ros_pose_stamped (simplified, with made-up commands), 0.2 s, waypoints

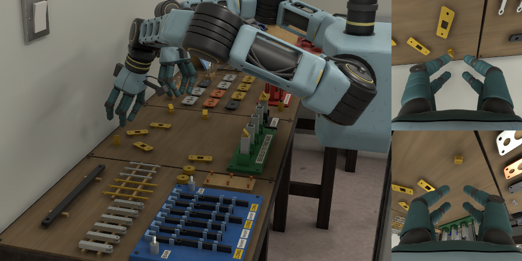R 520 -187 83, -19 14 -97, -60 -80 0, 23, tips 19 -20 131, 19 20 131, -19 20 131, -19 -20 131. L 593 73 90, 33 -4 -94, 13 99 0, 22, tips 19 20 131, 19 -19 131, -19 -19 131, -19 19 131. Base. Camera 90 1297 573, 23 -90 -37, -97 -26 2
right_pose: {position: {x: 0.5200, y: -0.1873, z: 0.0834}, orientation: {x: -0.942, y: 0.313, z: 0.114, w: 0.038}}
right_gripper: {position: 0.0233}
right_thumb: {thumb_x: 0.0188, thumb_y: -0.0198, thumb_z: 0.1310}
right_index: {index_x: 0.0186, index_y: 0.0197, index_z: 0.1307}
right_middle: {middle_x: -0.0186, middle_y: 0.0197, middle_z: 0.1308}
right_ring: {ring_x: -0.0186, ring_y: -0.0201, ring_z: 0.1309}
left_pose: {position: {x: 0.5927, y: 0.0729, z: 0.0902}, orientation: {x: 0.064, y: 0.984, z: -0.011, w: 0.168}}
left_gripper: {position: 0.0223}
left_thumb: {thumb_x: 0.0186, thumb_y: 0.0195, thumb_z: 0.1311}
left_index: {index_x: 0.0186, index_y: -0.0190, index_z: 0.1311}
left_middle: {middle_x: -0.0186, middle_y: -0.0193, middle_z: 0.1308}
left_ring: {ring_x: -0.0186, ring_y: 0.0191, ring_z: 0.1309}
base: {forward: 0.0000, left: 0.0000, turn_left: 0.000}

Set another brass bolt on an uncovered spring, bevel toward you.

right_pose: {position: {x: 0.5436, y: -0.2108, z: 0.0643}, orientation: {x: -0.935, y: 0.336, z: 0.106, w: 0.037}}
right_gripper: {position: 0.0227}
right_thumb: {thumb_x: 0.0188, thumb_y: -0.0199, thumb_z: 0.1310}
right_index: {index_x: 0.0186, index_y: 0.0198, index_z: 0.1306}
right_middle: {middle_x: -0.0186, middle_y: 0.0192, middle_z: 0.1306}
right_ring: {ring_x: -0.0186, ring_y: -0.0193, ring_z: 0.1306}
left_pose: {position: {x: 0.6286, y: 0.0570, z: 0.0661}, orientation: {x: -0.147, y: 0.972, z: 0.030, w: 0.179}}
left_gripper: {position: 0.0225}
left_thumb: {thumb_x: 0.0186, thumb_y: 0.0190, thumb_z: 0.1314}
left_index: {index_x: 0.0186, index_y: -0.0193, index_z: 0.1312}
left_middle: {middle_x: -0.0186, middle_y: -0.0196, middle_z: 0.1309}
left_ring: {ring_x: -0.0186, ring_y: 0.0193, ring_z: 0.1310}
base: {forward: 0.0003, left: -0.0004, turn_left: 0.001}
